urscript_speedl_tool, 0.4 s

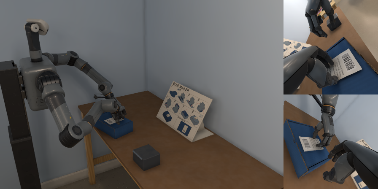R -157 817 1578, 15 97 18, 26 -22 94, 41, tips 17 18 123, 26 76 125, 6 76 125, -13 40 67. L -199 866 1721, 6 100 4, -73 2 68, 34, tips 17 -22 124, 26 -72 124, 6 -73 125, -13 -40 67. Base. Camera 1759, -1 38 93, 100 2 0

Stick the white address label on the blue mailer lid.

speedl(in_tool([0.048, -0.032, -0.002, -0.22, -0.10, -0.66]), a=5) # right
rq_move(145) # right
set_thumb([0.000, 0.000, 0.000]) # right
set_index([0.000, 0.000, 0.000]) # right
set_middle([0.000, 0.000, 0.000]) # right
set_ring([0.000, 0.000, 0.000]) # right
speedl(in_tool([0.000, 0.000, 0.000, 0.00, 0.00, 0.00]), a=5) # left
rq_move(204) # left
set_thumb([0.000, 0.002, -0.001]) # left
set_index([0.000, 0.000, 0.000]) # left
set_middle([0.000, 0.000, 0.000]) # left
set_ring([0.000, 0.000, 0.000]) # left
set_base([0.000, 0.000, 0.000])
